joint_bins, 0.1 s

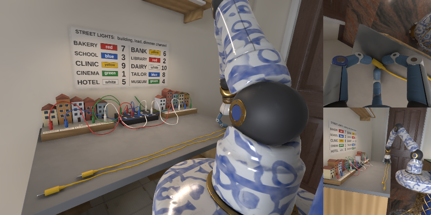R joints 30 36 -26 108 5 26 -138, 335 -419 3, -3 -30 -95, 10 95 -30, 28, tips 0 -22 133, 19 10 132, -19 10 132. Torso joints 492. Base. Camera -41 297 279, 79 -57 -25, -57 -82 4

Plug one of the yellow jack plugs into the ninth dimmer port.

128 128 128 128 128 128 128 51 128 128 128 128 128 128 128 128 128 128 128 128 128
